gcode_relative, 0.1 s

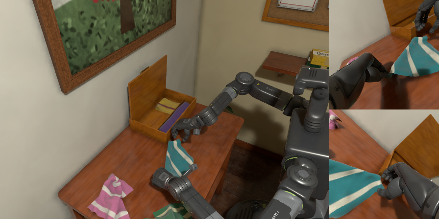R 593 59 78, 14 1 -99, 99 7 14, 35, tips 15 22 125, 21 72 125, 4 72 125, -12 73 121, -27 74 109. L 545 312 51, 12 -33 -94, -95 22 -20, 0, tips 11 -43 125, 19 -48 125, 3 -49 127, -12 -47 122, -28 -49 109. Camera 237 894 982, 37 -69 -62, -88 -47 0

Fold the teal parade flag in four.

T1 G91 G1 X-7.8 Y6.2 Z2.0 A0.1 B1.1 C-2.5 S35.5
T2 G91 G1 X0.6 Y0.1 Z0.1 A-0.9 B0.3 C-1.4 S0.2
